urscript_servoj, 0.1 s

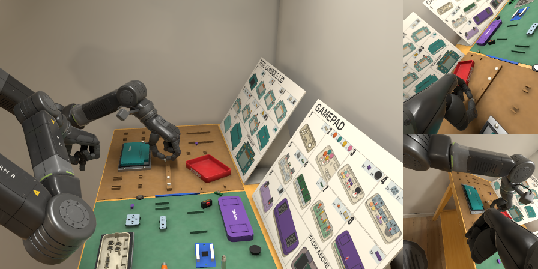R joints 43 20 -72 134 21 -98 54, 289 27 66, -1 0 -100, 84 55 0, 0, tips 21 44 80, 17 47 124, 6 43 74, -10 40 66, -22 38 60. L joints 38 13 -33 91 32 -78 -1, 528 51 26, -1 1 -100, -80 61 1, 0, tips 18 -35 106, 19 -54 108, 6 -44 66, -10 -42 58, -22 -41 53. Torso joints 332. Base. Camera 279 -889 538, 33 85 -41, 93 -36 -1
servoj([0.7519, 0.3418, -1.2541, 2.3412, 0.3638, -1.7161, 0.9436]) # right
rq_move(255) # right
set_thumb([0.021, 0.044, 0.080]) # right
set_index([0.017, 0.047, 0.124]) # right
set_middle([0.006, 0.043, 0.074]) # right
set_ring([-0.010, 0.040, 0.066]) # right
set_little([-0.022, 0.038, 0.060]) # right
servoj([0.6596, 0.2204, -0.5813, 1.5852, 0.5607, -1.3645, -0.0142]) # left
rq_move(255) # left
set_thumb([0.018, -0.035, 0.106]) # left
set_index([0.019, -0.054, 0.108]) # left
set_middle([0.006, -0.044, 0.066]) # left
set_ring([-0.010, -0.042, 0.058]) # left
set_little([-0.022, -0.041, 0.053]) # left
set_torso([0.332])
set_base([0.000, 0.000, 0.0000])

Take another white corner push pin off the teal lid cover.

servoj([0.7528, 0.3404, -1.2530, 2.3391, 0.3658, -1.7173, 0.9434]) # right
set_thumb([0.022, 0.045, 0.080]) # right
set_index([0.017, 0.048, 0.125]) # right
set_middle([0.007, 0.043, 0.074]) # right
servoj([0.6729, 0.2270, -0.6258, 1.5541, 0.5665, -1.3167, 0.0089]) # left
set_thumb([0.018, -0.040, 0.104]) # left
set_index([0.020, -0.049, 0.105]) # left
set_middle([0.006, -0.045, 0.064]) # left
set_ring([-0.010, -0.043, 0.057]) # left
set_little([-0.022, -0.042, 0.052]) # left
set_base([0.000, 0.000, -0.0002])
